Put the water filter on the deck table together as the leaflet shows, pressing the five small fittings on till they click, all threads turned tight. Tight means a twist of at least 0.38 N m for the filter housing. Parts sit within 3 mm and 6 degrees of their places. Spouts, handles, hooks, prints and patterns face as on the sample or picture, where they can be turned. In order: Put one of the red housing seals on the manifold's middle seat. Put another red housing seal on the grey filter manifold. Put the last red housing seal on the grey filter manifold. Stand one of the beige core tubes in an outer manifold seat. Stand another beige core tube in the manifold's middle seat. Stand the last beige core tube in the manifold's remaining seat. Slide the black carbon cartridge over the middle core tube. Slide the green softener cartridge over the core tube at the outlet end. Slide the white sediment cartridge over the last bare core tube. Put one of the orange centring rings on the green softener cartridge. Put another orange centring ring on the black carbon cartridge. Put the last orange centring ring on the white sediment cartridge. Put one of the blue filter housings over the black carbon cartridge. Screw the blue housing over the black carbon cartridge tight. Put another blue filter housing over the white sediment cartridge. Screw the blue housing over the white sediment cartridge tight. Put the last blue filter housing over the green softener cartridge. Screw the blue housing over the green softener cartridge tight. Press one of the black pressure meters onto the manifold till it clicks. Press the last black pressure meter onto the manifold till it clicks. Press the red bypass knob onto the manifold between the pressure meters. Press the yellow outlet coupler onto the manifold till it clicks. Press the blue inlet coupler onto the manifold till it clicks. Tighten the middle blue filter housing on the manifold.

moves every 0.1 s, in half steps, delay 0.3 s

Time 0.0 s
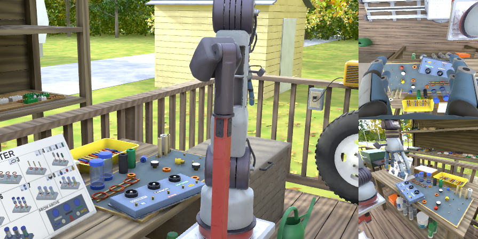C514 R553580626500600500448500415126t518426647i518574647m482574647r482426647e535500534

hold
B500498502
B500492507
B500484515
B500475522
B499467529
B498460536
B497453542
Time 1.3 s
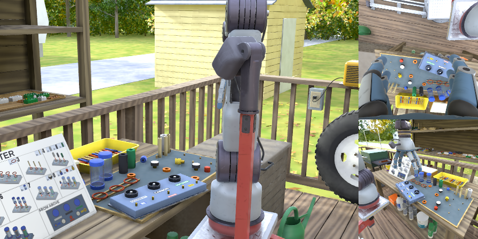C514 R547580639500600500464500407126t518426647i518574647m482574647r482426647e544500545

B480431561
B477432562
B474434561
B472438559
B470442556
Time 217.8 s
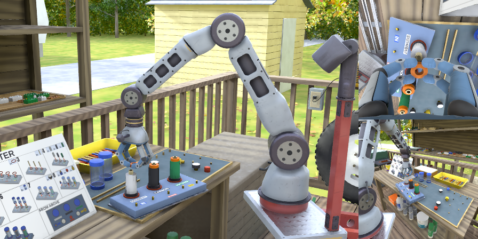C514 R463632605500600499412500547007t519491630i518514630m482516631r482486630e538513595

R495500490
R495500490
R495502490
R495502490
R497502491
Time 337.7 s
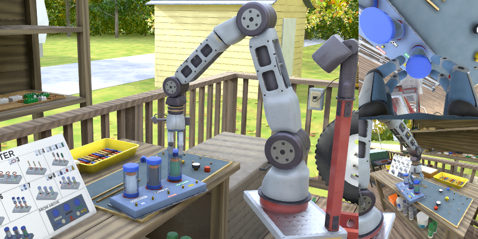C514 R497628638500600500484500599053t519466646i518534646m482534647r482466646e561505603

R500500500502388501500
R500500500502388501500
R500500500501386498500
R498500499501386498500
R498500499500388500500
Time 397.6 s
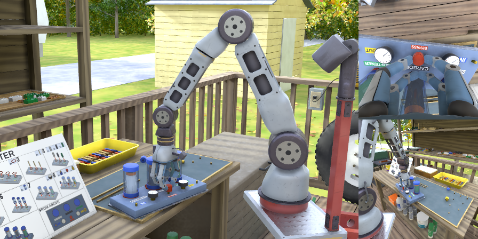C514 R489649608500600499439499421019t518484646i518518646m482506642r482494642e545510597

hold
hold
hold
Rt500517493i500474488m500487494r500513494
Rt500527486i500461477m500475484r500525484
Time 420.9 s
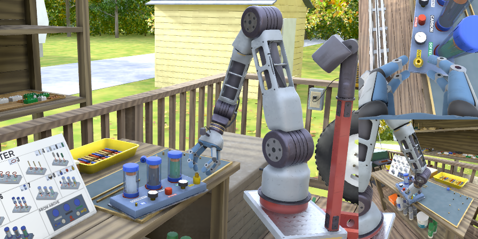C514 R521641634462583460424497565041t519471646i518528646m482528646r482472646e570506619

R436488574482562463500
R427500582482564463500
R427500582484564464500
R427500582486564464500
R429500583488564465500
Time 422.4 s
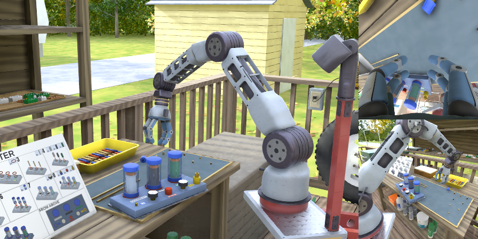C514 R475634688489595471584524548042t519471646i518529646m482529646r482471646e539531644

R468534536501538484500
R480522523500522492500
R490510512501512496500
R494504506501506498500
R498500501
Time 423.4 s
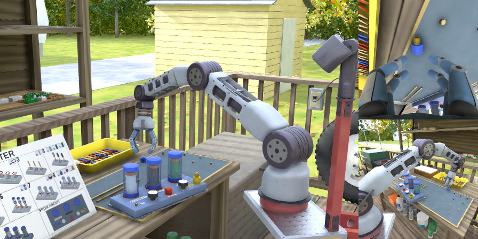C514 R461649705498597474600500495042t519471646i518529646m482529646r482471646e524558656

R498528508
R498538508500498500500
R500536506500498500500t500501500i500499500m500498500r500501500
R499532502t500504500i500496500m500495500r500504500
R500524500
R500512500t500504500i500496500m500495500r500504500
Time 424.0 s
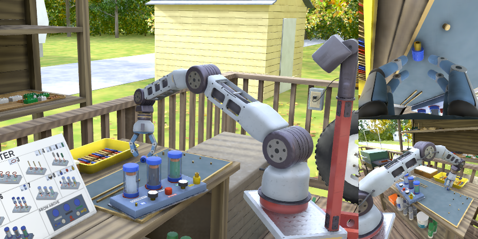C514 R461655706499597474600500496042t519471646i518529646m482529646r482471646e523561658

R500504500t500504500i500496500m500495500r500504500
Rt500504500i500496500m500495500r500504500
Rt500504500i500496500m500495500r500504500
Rt500504500i500496500m500495500r500504500
Rt500504500i500496500m500495500r500504500
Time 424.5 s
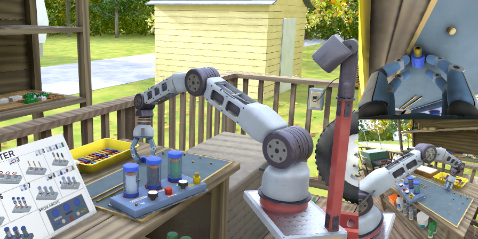C514 R461659706499597474600500497031t519477646i518524646m482522646r482476646e522564659

Rt500504500i500496500m500495500r500504500
Rt500499500i500499500m500495500r500504500
Rt500499500i500501500m500495500r500504500
Rm500495500r500504500
Rm500495500r500504500
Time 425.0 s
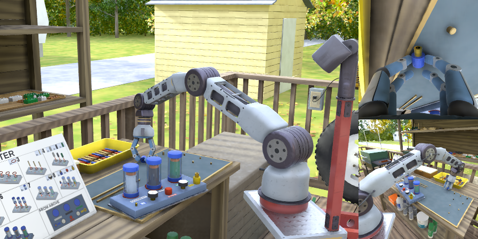C514 R461659706499597474600500497023t519481647i518520647m482515647r482482646e522564659

Rm500495500r500504500
Rm500495500r500504500
Rm500495500r500504500
Rr500504500
Rr500504500
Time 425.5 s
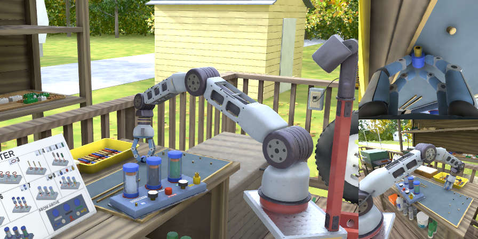C514 R461659706499597474600500497025t519480647i518521647m482508647r482487646e522564659

Rr500505500
Rr500505500
Rt500502499i500496499m500496498r500503498
Rt500508498i500489497m500488495r500510495
Rt500503500i500497500m500498499r500504499
Rt500502499i500496499m500494497r500506498
Rt500507497i500488496m500487493r500513494
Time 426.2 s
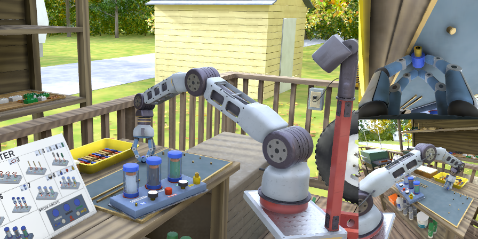C514 R461659706499597474600500497024t519480646i518520647m482506647r482492647e522564659

Rt500513495i500480492m500479489r500521489
Rt500514494i500479491m500478487r500522488
Rm500478488
hold
R501490496500502500500
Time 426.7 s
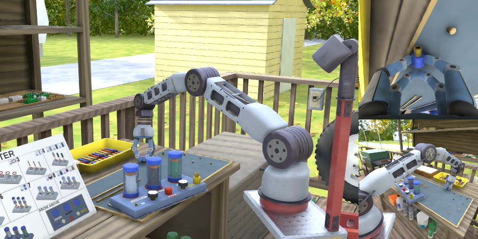C514 R461659706499597474600500497020t519482646i518518646m482504646r482493646e522564659

R501474490500506500500
R502470473500514500500
R506484452500524500500
R508496438500530500500
R508498433500532500500
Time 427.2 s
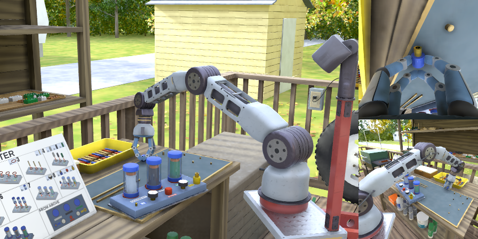C514 R461657705498597474600500495019t519483646i518518646m482504646r482493646e523561658

R506500433498532499500
R507500435498532499500
R507504448500528500500
R505510464500518500500
R502518480500510500500
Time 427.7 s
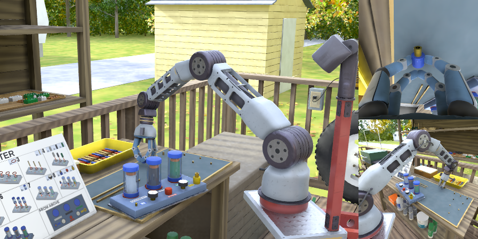C514 R462655690492597475595500469019t519483646i518518646m482504646r482493646e526546649

R500522492
R501516498
R500510500
hold
hold
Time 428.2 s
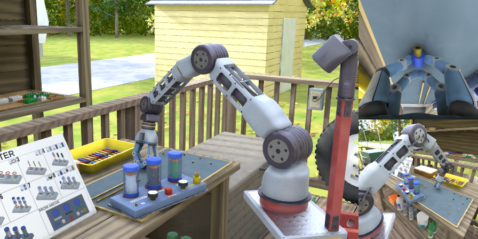C514 R463658681488597477589500455019t519483646i518518646m482504646r482493646e527541644

hold
hold
R500504500
R500506500
R500500500
hold
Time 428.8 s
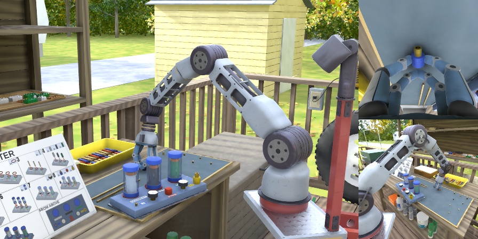C514 R463659681488597477589500455019t519483646i518518646m482504646r482493646e527542645

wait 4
Rt500512496i500482493m500480490r500520490
Rt500506498i500492497m500491496r500509496
Rt500499500i500500501m500500499r500500501
Ri500501500m500501500r500499500
Rt500499500
Ri500501499m500500499r500499499
Rt500498500i500502500m500501500r500499500
Rt500494500i500506500m500506500r500494500
Rt500490500i500509500m500513500r500487500
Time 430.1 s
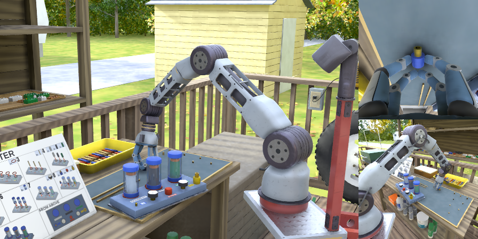C514 R463659681488597477589500455023t519480646i518520646m482506647r482491647e527542645

Rt500491501i500509501m500517500r500483500
Ri500505501m500516500
Rt500499500i500501500
Rt500501500i500499500
Rt500502500i500498500
Rt500503500m500501500
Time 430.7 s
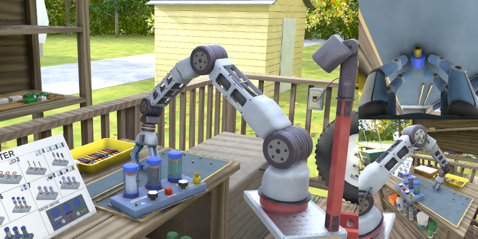C514 R463659681488597477589500455043t519470647i518529647m482521647r482476647e527542645

hold
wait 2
R501498502493500502500
R504494507486500506500
R507492512476500511500
R506490514470500516500
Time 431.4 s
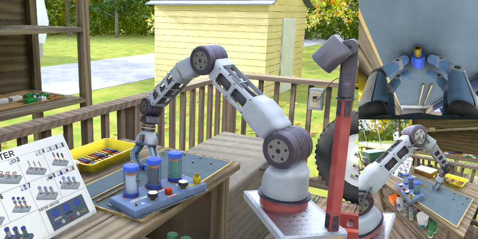C514 R463659681488597477589500455038t519473647i518527647m482527647r482473647e527542645

R507490517468500517500
R509492517465500519500
R509494517465500519500
R509496517466500517500
R509496517466500517500
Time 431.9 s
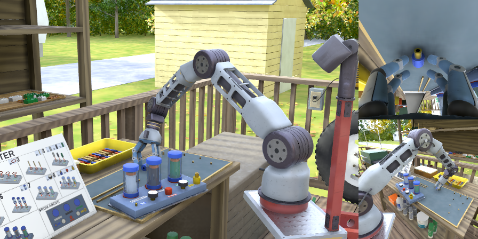C514 R464657683478588457589500455038t519473647i518527647m482527647r482473647e530547653

R507500517468500515500
R507502512475500513500
R504502507483500509500
R503500505490500505500
hold
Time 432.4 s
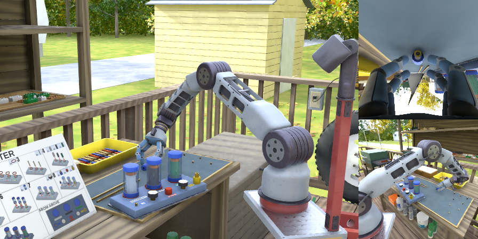C514 R466655687467568435589500455038t519473647i518527647m482527647r482473647e534560666

hold
hold
R499510498t500503500i500496500m500496500r500504500
R497518495500502500500t500505500i500495500m500495500r500505500
R497516495i500495500m500495500r500505500
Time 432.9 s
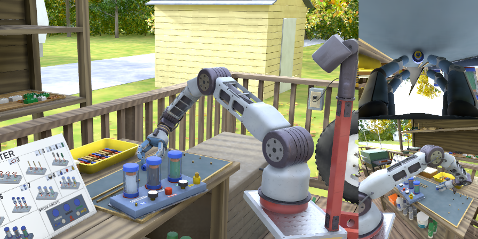C514 R467655688463559428589500455038t519473647i518527647m482527647r482473647e534565669

Rt500505500i500495500m500495500r500505500
Rt500505500i500495500m500495500r500505500
Rt500505500i500495500m500495500r500505500
Rt500505500i500495500m500495500r500506500
Rt500505500i500495500m500495500r500505500
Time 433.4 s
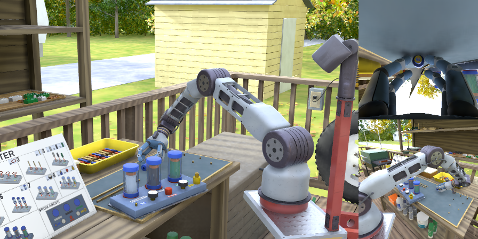C514 R466658688463559428589500454026t519479647i518521647m482521647r482479647e534566669

Rt500505500i500494500m500495500r500506500
Rt500505500i500494500m500495500r500506500
Rt499500500i500499500m500495500r500506500
Rm500495500r500506500
Rm500495500r500506500
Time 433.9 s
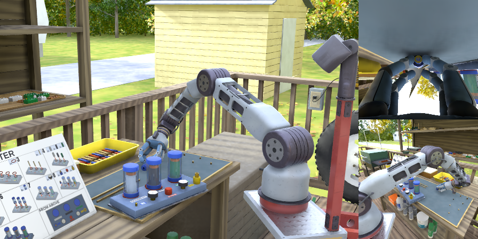C514 R466658688463559428589500454012t519487647i518515647m482514647r482487647e534566669

Rm500494500
Rt501503499i500495498m500497498r500504498
Rt501508497i500488495m500491495r500509495
R500496500t500512495i500482492m500485491r500516491
R500478500t500513494i500481491m500483491r500517490
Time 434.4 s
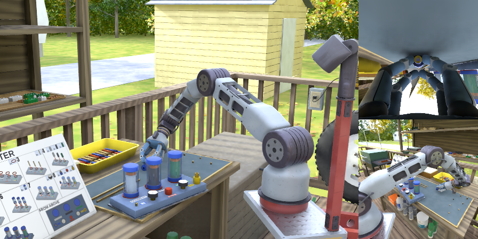C514 R466658688463559428589500454013t518486647i518515647m482508647r482494647e534566669

R500454500i500480491r500516491
R500428500t500511495m500484492
R500406500
R500388500
R501380498
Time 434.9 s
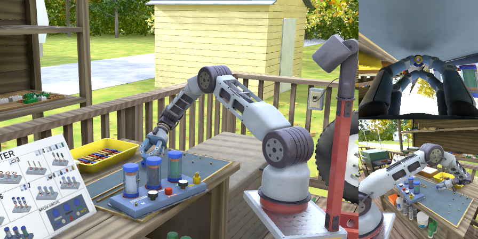C514 R466651688463559428589500454010t519488646i518514647m482506645r482496645e535563668

R500378494501496502500
R496386486505488506500
R488420465512468514500
R480460442522450525500
R478488428526440533500
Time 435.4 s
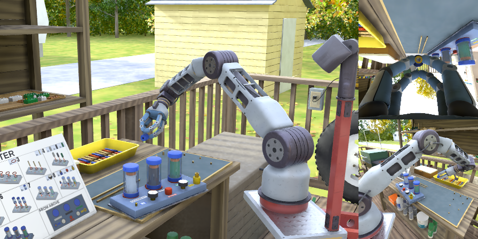C514 R466621687463559428590502456010t519488646i518514647m482506645r482496645e539548661

R480494429523438534500
R481500432522438532500
R485500433520438531500
R487498433517436532500
R488500436515436532500
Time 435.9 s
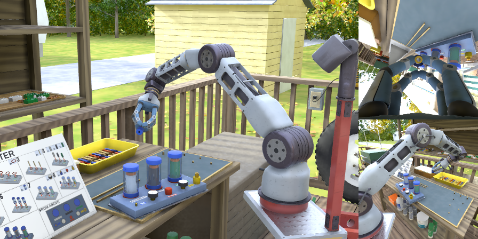C514 R462613673480566428596527498010t519488646i518514647m482506645r482496645e534541651

R492498437513434531500i501480491
R493498439512434531500i501480491
R495500440510434530500i501480491
R497500443508434528500i502480491
R498498443504432526500i502480491
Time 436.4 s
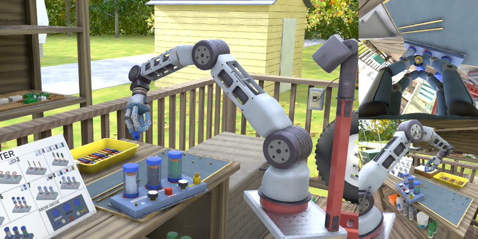C514 R460613654503575434563549560010t519488646i518514647m482506645r482496645e528536640

R498500445503432526500i502480491
R500498446503430526500i502479491
R499498448501430523500i502479491
R501500450497430522500t499511496i502479490
R502500451496430520500i502480490
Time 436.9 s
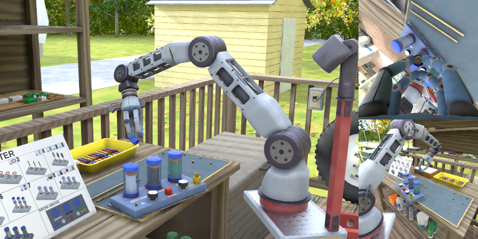C514 R460613639521582446503554584010t519488646i518514647m482506645r482496645e524532628

R504498453496430520500i502480490
R504500453494428519500i502480490
R503500455493428517500i502480490
R503498455493428515500i502480490
R505498457492428512500i502480490
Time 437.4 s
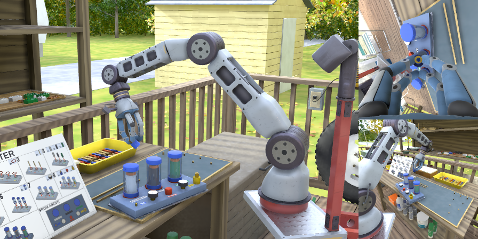C514 R460613628533586461447551568009t518488646i518513647m482506645r482496645e522529617

R506500458491428510500i502480490
R505500457489428509500i502480490
R505500457489428507500i502479490
R506500460488428505500i502479490
R505500462489428503500i502479490
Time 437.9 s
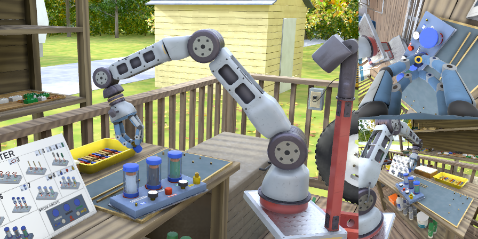C514 R462613617542589480412545515009t518488646i518513647m482506645r482496645e522526606

R505500464489428501500i502480490
R503500461487428500500i502480490
R505500464488428498500i502479490
R505500464489428497500i502479490
R503500463489428495500i502479490
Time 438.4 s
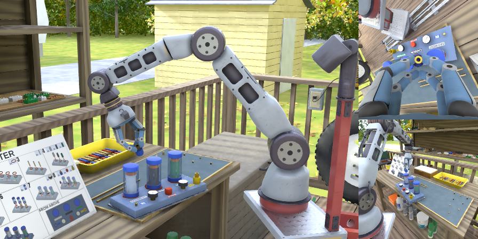C514 R463613606545589502425539447009t518488646i518513647m482506645r482496645e523523596

R505500464490428493500i502479490
R505500464490428491500i502479490
R503500463491428489500i502479490
R503500463491428487500i502479490
R502500465492428485500i502479490
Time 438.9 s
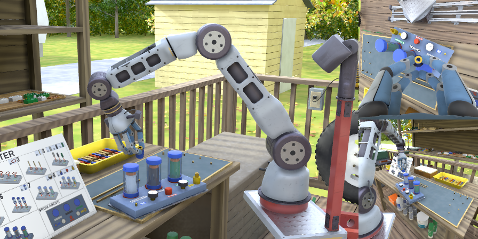C514 R464613597542589520470534411009t518488646i518513647m482506645r482496645e526521587

R502500465493428483500i502479490
R503500463493430481500i502479490
R503500463496430480500i502479490
R503500463496430480500i502479490
R503500463496430478500i502479490
